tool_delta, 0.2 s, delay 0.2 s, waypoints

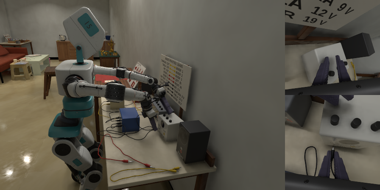R 110 643 1040, 34 93 13, 35 0 -93, 11. L 209 540 1087, 46 63 -62, 7 -73 -68, 22. Base. Camera 696, 1 36 93, 100 -4 0

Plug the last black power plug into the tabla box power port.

R503502504500500500489 L497491508502499500501 B500500500
